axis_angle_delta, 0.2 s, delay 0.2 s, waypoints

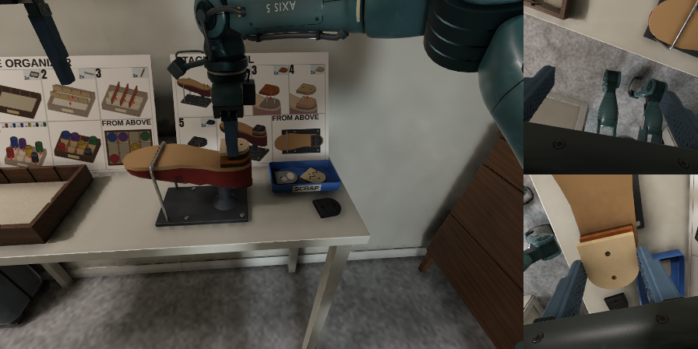R 535 -41 166, -1 0 -100, 99 -12 -1, 53. L 480 227 318, 0 0 -100, 0 -100 0, 110. Base. Camera 114 -16 405, 78 -15 -61, -19 -98 0

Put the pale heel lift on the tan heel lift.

right position: 0.0 0.0 -1.0; rotation: 0.59 0.06 0.80 0.4; gripper: 4.1
left position: 0.0 0.0 0.0
base: 0.0 0.0 0.0
